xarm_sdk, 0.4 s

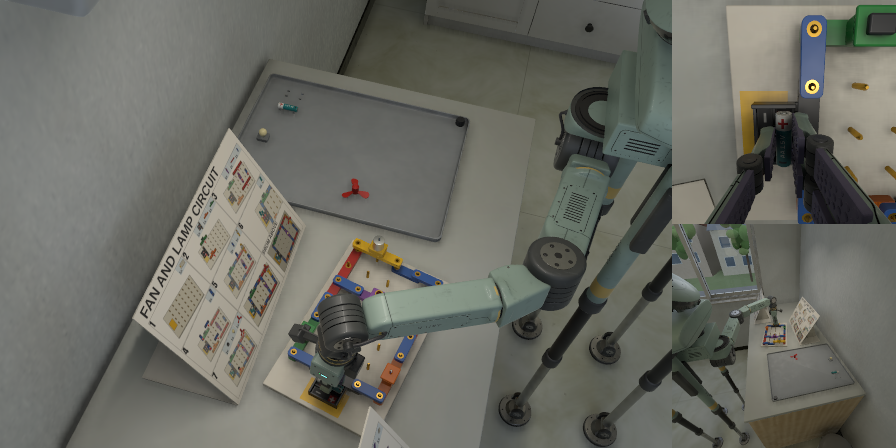R 596 549 53, 6 -2 -100, -21 -98 1, 13. Base. Camera 485 1019 1227, 14 -56 -82, -96 -28 3
arm.set_servo_cartesian([596.3, 548.6, 53.1, 179.6, -3.9, -12.1])
arm.set_gripper_position(93)
base.move(0.0, 0.0, 0.0)

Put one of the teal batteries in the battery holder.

arm.set_servo_cartesian([596.0, 548.6, 48.8, 179.6, -3.9, -12.1])
arm.set_gripper_position(52)
